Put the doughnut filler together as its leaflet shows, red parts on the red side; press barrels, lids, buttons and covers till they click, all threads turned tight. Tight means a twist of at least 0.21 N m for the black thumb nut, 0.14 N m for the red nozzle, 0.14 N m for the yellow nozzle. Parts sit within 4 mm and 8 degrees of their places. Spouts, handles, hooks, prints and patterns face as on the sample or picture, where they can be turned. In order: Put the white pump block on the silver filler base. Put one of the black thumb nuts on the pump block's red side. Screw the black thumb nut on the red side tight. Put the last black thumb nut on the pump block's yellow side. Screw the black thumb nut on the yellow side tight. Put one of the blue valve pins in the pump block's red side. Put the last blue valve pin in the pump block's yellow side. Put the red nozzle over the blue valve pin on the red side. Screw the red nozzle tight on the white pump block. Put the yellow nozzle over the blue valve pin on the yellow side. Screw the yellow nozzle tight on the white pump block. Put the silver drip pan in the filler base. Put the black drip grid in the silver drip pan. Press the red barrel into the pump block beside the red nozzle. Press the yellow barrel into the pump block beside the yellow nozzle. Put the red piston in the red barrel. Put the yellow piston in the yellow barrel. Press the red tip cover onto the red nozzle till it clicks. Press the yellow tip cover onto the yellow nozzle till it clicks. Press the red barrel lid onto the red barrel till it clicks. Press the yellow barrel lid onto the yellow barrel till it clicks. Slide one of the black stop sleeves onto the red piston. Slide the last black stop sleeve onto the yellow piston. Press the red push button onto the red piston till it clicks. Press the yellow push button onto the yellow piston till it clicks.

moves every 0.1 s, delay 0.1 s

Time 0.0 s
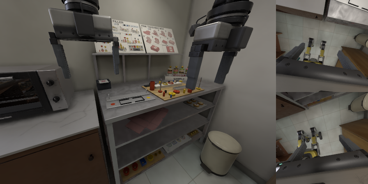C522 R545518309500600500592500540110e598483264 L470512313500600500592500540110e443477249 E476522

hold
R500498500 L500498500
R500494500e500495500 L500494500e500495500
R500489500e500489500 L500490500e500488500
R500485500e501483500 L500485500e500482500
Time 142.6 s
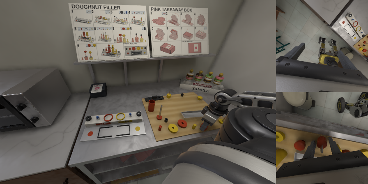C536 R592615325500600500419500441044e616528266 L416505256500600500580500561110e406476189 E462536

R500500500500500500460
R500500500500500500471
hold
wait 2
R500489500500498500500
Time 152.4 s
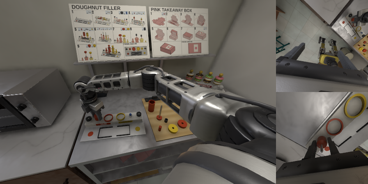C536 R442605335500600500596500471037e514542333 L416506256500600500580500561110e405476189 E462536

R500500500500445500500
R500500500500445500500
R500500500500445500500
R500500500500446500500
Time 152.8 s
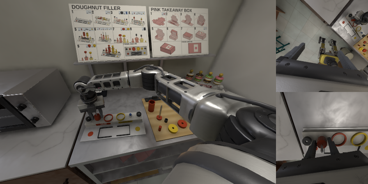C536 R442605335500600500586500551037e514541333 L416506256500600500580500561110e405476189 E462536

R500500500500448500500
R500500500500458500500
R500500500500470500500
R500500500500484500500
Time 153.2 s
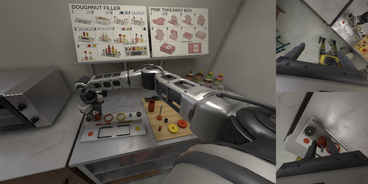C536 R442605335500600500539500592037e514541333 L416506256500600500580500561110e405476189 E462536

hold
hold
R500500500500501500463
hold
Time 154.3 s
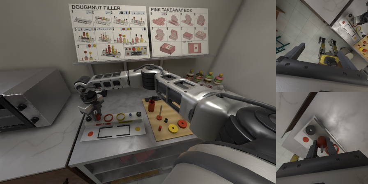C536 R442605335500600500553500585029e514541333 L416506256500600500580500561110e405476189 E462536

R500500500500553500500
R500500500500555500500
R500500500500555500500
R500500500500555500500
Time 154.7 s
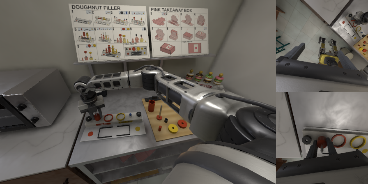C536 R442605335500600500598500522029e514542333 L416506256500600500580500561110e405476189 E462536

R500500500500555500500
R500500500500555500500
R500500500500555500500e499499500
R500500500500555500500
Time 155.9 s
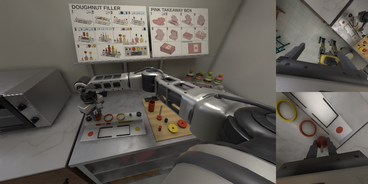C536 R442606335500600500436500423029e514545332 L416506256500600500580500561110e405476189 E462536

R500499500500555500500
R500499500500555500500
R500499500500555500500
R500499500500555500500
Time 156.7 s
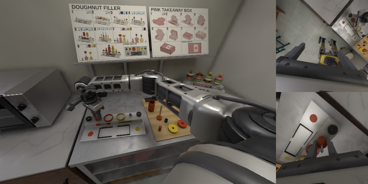C536 R442606335500600500428500570029e514547332 L416506256500600500580500561110e405476189 E462536

R500499500500529500510
R500499500500515500508
R500500500500505500500
hold
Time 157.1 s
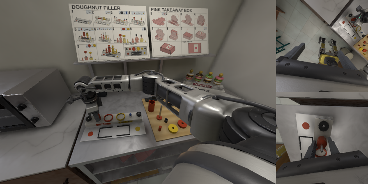C536 R442605335500600500459500591037e514547332 L416506256500600500580500561110e405476189 E462536

hold
hold
R500500499500480500500
R500500499500460500500
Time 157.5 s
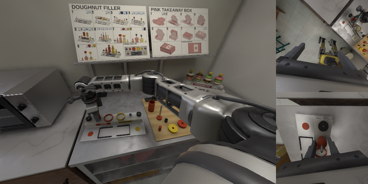C536 R442606335500600500448500586037e514547332 L416506256500600500580500561110e405476189 E462536

R500500500500451500500
R500500501500447500500
R500500501500446500500
R500500500500446500500
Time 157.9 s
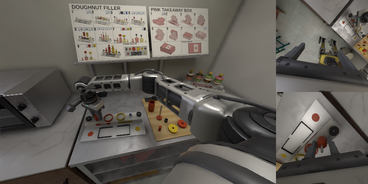C536 R442606335500600500403500525037e514546332 L416506256500600500580500561110e405476189 E462536

R500500499500445500500
R500500499500445500500
R500500500500445500500
R500500500500445500500
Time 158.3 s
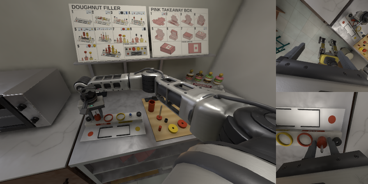C536 R442606335500600500416500445037e514545332 L416506256500600500580500561110e405476189 E462536

R500499501500445500500
R500499500500445500500
R500500500500446500500
R500501500499446500500
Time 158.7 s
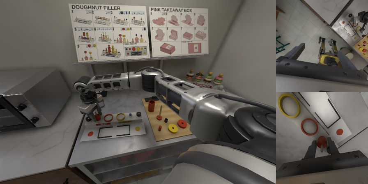C536 R442605335500600500483500401037e514543332 L416506256500600500580500561110e405476189 E462536

R500500500499445500500
R500500500500445501500
R500500500500445501500
R500500500500445500500
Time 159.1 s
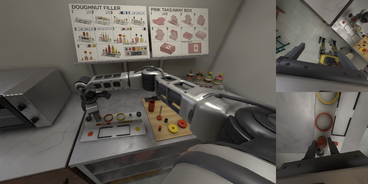C536 R442606335500600500562500421037e514543333 L416506256500600500580500561110e405476189 E462536

R500500500500445500500
R500500500500446500500
R500500500500446500500
R500500500500445500500
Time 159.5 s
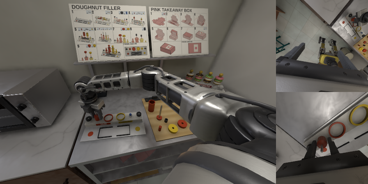C536 R442606335500600500600500492037e514542333 L416506256500600500580500561110e405476189 E462536

R500500500500445500500
R500500500500445500500
R500500500500445500500
R500500500500448500500
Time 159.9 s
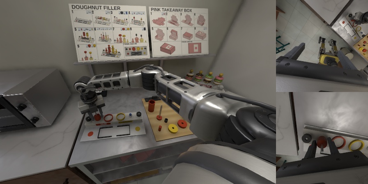C536 R442606335500600500573500568037e514541333 L416506256500600500580500561110e405476189 E462536

R500500500500458500500
R500500500500471500500
R500500500500485500500
R500500500500495500500
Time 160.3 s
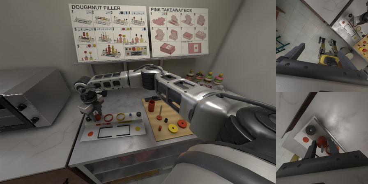C536 R442606335500600500535500594037e514541333 L416506256500600500580500561110e405476189 E462536

hold
R500500500500500500463
hold
hold
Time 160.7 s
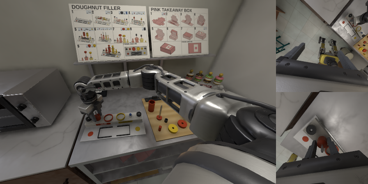C536 R442606335500600500534500594029e514541333 L416506256500600500580500561110e405476189 E462536

R500500500
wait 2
R500500500500520500500
R500500500500540500500
R500500500500550500500
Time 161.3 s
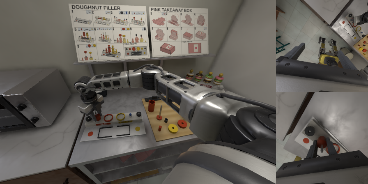C536 R442606335500600500560500580029e514541333 L416506256500600500580500561110e405476189 E462536

R500500500500553500500
R500500500500554500500
R500500500500555500500
R500500500500555500500
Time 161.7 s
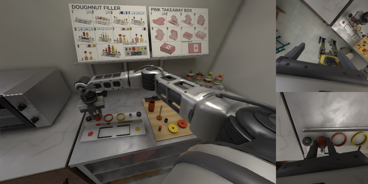C536 R442606335500600500599500511029e514542333 L416506256500600500580500561110e405476189 E462536

R500500500500555500500
R500500500500555500500
R500500500500555500500e499498500
R500500500500555500500
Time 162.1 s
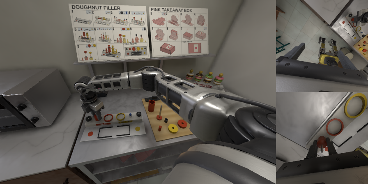C536 R442606335500600500575500434029e514543333 L416506256500600500580500561110e405476189 E462536

R500500500500555500500
R500500500500555500500
R500500500500555500500
R500500500500555500500
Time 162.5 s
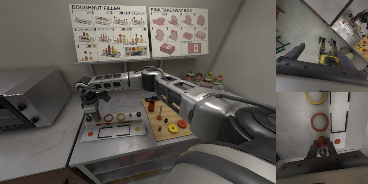C536 R442606335500600500503500400029e514543333 L416506256500600500580500561110e405476189 E462536

R500500500500555500500
R500500500500555500500
R500500500500555500500
R500500500500555500500
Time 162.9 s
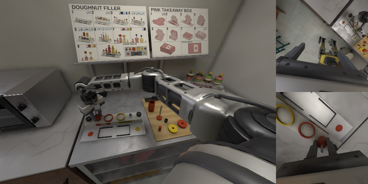C536 R442606335500600500428500431029e514545332 L416506256500600500580500561110e405476189 E462536

R500500500500555500500
R500500500500555500500
R500500500500555500500
R500500500500555500500
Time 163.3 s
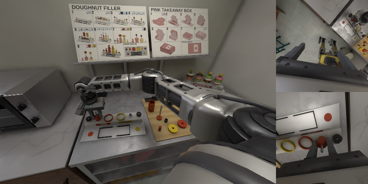C536 R442606335500600500400500506029e514546332 L416506256500600500580500561110e405476189 E462536

R500500500500555500500
R500500500500554500500
R500500500500552500500
R500500500500542500500
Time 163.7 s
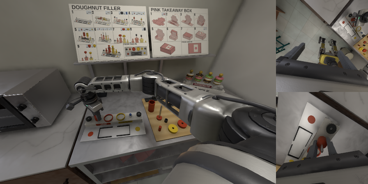C536 R442606335500600500436500577029e514547332 L416506256500600500580500561110e405476189 E462536

R500500500500530500510
R500500500500516500508
hold
hold
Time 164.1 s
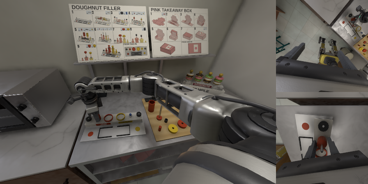C536 R442606335500600500460500591037e514548332 L416506256500600500580500561110e405476189 E462536

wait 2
R500499500500480500500
R500499500500460500500
R500500500500451500500
R500501500500448500500
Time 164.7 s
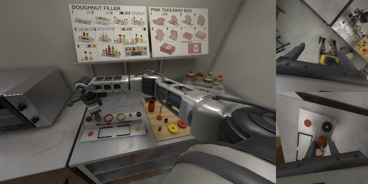C536 R442606335500600500428500569037e514547332 L416506256500600500580500561110e405476189 E462536

R500500500500446500500
R500500500500445500500
R500500500500445501500
R500500500500445500500
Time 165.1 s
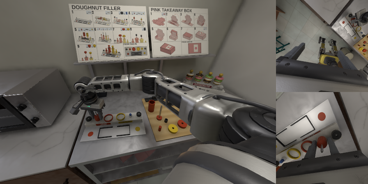C536 R442606335500600500400500495037e514546332 L416506256500600500580500561110e405476189 E462536

R500500500500445500500
R500500500500445500500
R501500500500445500500
R500500500500445500500
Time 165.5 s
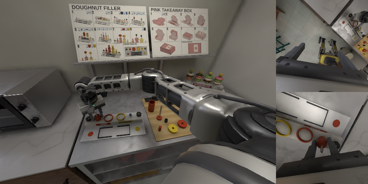C536 R442606335500600500436500423037e514545332 L416506256500600500580500561110e405476189 E462536

R500500501500446500500
R500499500500446500500
R500500500500445500500
R500500500500445500500
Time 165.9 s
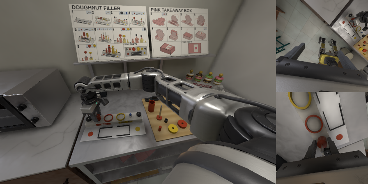C536 R442606335500600500513500401037e514544332 L416506256500600500580500561110e405476189 E462536

R500500500499445500500
R500500500499445500500
R500500500500445500500
R500500500500445500500
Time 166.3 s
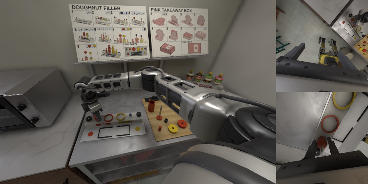C536 R442606335500600500582499443037e514543333 L416506256500600500580500561110e405476189 E462536

R500500500500446500500
R500500500500446500500
R500500500500445500500
R500500500500445500500
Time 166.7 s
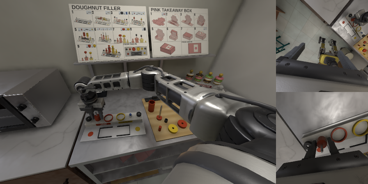C536 R442606335500600500598500522037e514542333 L416506256500600500580500561110e405476189 E462536

R500500500500445500500
R500500500500447500500
R500500500500458500500
R500500500500471500500
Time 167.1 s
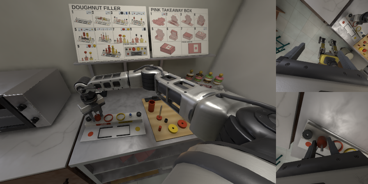C536 R442606335500600500553500585037e514541333 L416506256500600500580500561110e405476189 E462536

R500500500500485500500
hold
hold
R500500500500500500463
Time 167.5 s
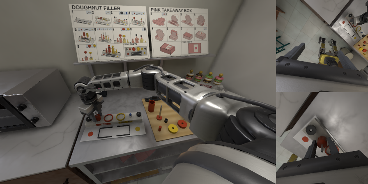C536 R442606335500600500535500594037e514541333 L416506256500600500580500561110e405476189 E462536

hold
hold
hold
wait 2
R500500500500520500500
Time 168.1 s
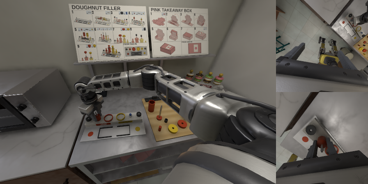C536 R442606335500600500535500594029e514541333 L416506256500600500580500561110e405476189 E462536

R500500500500540500500
R500500500500549500500
R500500500500553500500
R500500500500555500500
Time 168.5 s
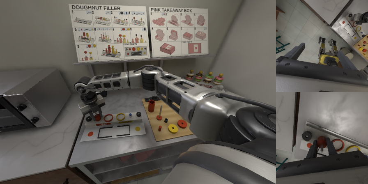C536 R442606335500600500587500550029e514542333 L416506256500600500580500561110e405476189 E462536

R500500500500555500500
R500500500500555500500
R500500500500555500500
R500500500500555500500e499499500
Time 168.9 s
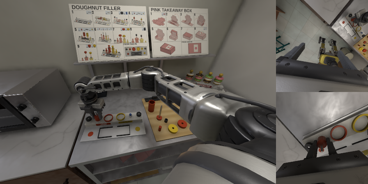C536 R442606335500600500595500470029e514543332 L416506256500600500580500561110e405476189 E462536

R500500500500555500500
R500500500500555500500
R500500500500555500500
R500500500500555500500
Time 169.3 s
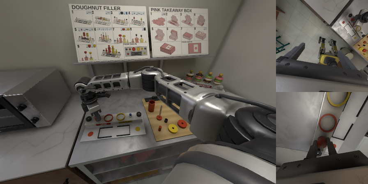C536 R442606335500600500542500409029e514543332 L416506256500600500580500561110e405476189 E462536

R500500500500555500500
R500500500500555500500
R500500500500555500500
R500500500500555500500
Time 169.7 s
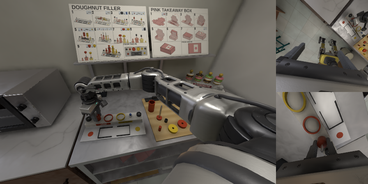C536 R442606335500600500461500408029e514544332 L416506256500600500580500561110e405476189 E462536

R500500500500555500500
R500500500500555500500
R500500500500555500500
R500500500500555500500
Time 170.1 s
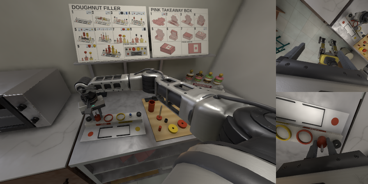C536 R442606335500600500406500466029e514546332 L416506256500600500580500561110e405476189 E462536

R500500500500555500500
R500500500500555500500
R500500500500553500500e499500500
R500500500500543500500
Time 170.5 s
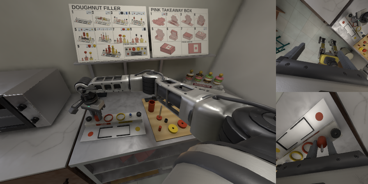C536 R442606335500600500410500544030e514547332 L416506256500600500580500561110e405476189 E462536

R500500500500531500500
R500500500500518500500
hold
hold
